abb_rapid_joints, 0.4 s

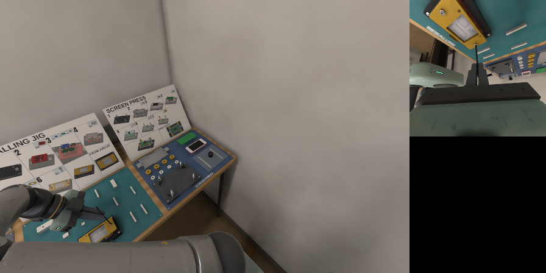R joints -66 48 -48 97 10 79 135, 427 184 113, -30 -53 -79, 87 -50 0, 3. Torso joints 511. Base. Camera -7 92 706, 54 -51 -67, -69 -72 0
MoveAbsJ [-66.4,48.0,-47.7,96.7,10.4,79.3,135.5], vmax, fine, tool0;
g_MoveTo 3.3;
Set_torso [510.6];
Set_base [0.0,0.0,0.0];

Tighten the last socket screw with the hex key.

MoveAbsJ [-70.6,44.8,-47.1,101.1,4.2,72.0,129.0], vmax, fine, tool0;
g_MoveTo 0.0;
Set_base [0.0,0.1,0.0];
